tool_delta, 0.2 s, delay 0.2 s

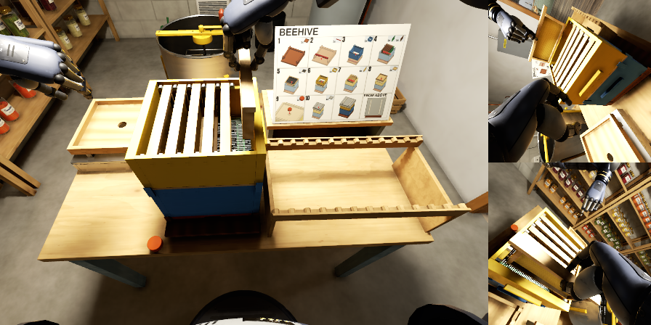R 2 245 410, -1 99 17, -100 0 -5, 8, tips 15 31 124, 15 62 125, 7 45 62, -10 43 56, -22 42 51. L -352 302 392, -2 91 42, -100 0 -5, 22, tips 15 -21 124, 15 -73 126, 6 -44 74, -10 -40 66, -22 -39 59. Base. Camera 703, 0 81 59, 100 0 0

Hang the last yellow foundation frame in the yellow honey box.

R498509499499499500492t501519493i504481493m500500500r500500500l500500500 L500499499t500500500i500500500m500500500r500500500l500500500 B500500500
